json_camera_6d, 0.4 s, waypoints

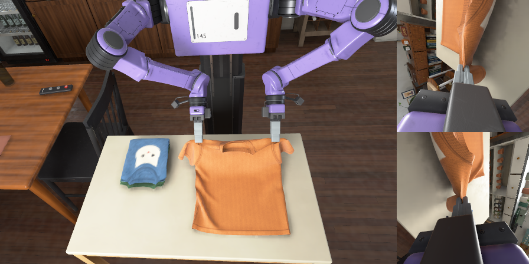R 2 27 977, 3 99 12, -11 12 -99, 4. L 276 22 948, 3 99 12, 10 -12 99, 4. Base. Camera 894, -9 -64 -76
{"right": {"position": [0.002, 0.027, 0.977], "rotation": [0.994, -0.013, -0.110, -0.108, 0.120, -0.987], "gripper": 0.004}, "left": {"position": [0.276, 0.022, 0.948], "rotation": [-0.994, 0.015, 0.105, 0.102, -0.120, 0.988], "gripper": 0.004}, "base": [0.000, 0.000, 0.000]}

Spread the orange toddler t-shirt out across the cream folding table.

{"right": {"position": [0.005, 0.028, 1.004], "rotation": [0.994, -0.014, -0.110, -0.110, -0.002, -0.994], "gripper": 0.001}, "left": {"position": [0.279, 0.023, 0.975], "rotation": [-0.994, 0.017, 0.104, 0.104, 0.002, 0.995], "gripper": 0.000}, "base": [0.000, 0.000, 0.001]}
